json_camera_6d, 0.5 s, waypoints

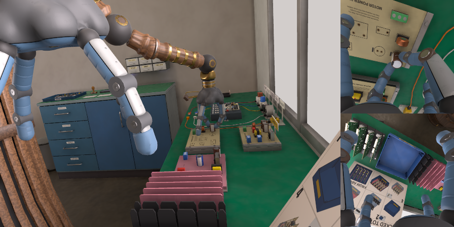R -122 26 319, 13 96 25, 48 -28 83, 195, tips 0 -110 179, 109 0 179, 0 109 179, -109 0 179. L 197 51 1171, 12 96 25, -76 -7 65, 17, tips 0 18 178, 116 0 177, 0 -19 178, -116 0 177. Base. Camera 428, -13 -96 -25
{"right": {"position": [-0.122, 0.026, 0.319], "rotation": [-0.867, -0.015, 0.497, 0.481, -0.281, 0.830], "gripper": 0.195, "thumb": [0.000, -0.110, 0.179], "index": [0.109, 0.000, 0.179], "middle": [0.000, 0.109, 0.179], "ring": [-0.109, 0.000, 0.179]}, "left": {"position": [0.197, 0.051, 1.171], "rotation": [-0.641, 0.273, -0.717, -0.757, -0.075, 0.649], "gripper": 0.017, "thumb": [0.000, 0.018, 0.178], "index": [0.116, 0.000, 0.177], "middle": [0.000, -0.019, 0.178], "ring": [-0.116, 0.000, 0.177]}, "base": [0.000, 0.000, 0.000]}

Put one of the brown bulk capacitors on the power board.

{"right": {"position": [-0.123, 0.026, 0.317], "rotation": [-0.868, -0.015, 0.497, 0.481, -0.281, 0.831], "gripper": 0.195, "thumb": [0.000, -0.110, 0.179], "index": [0.109, 0.000, 0.179], "middle": [0.000, 0.109, 0.179], "ring": [-0.109, 0.000, 0.179]}, "left": {"position": [0.198, 0.068, 1.175], "rotation": [-0.647, 0.273, -0.712, -0.752, -0.076, 0.655], "gripper": 0.003, "thumb": [0.000, -0.004, 0.163], "index": [0.116, 0.000, 0.177], "middle": [0.000, 0.014, 0.155], "ring": [-0.116, 0.000, 0.177]}, "base": [0.000, 0.000, 0.000]}
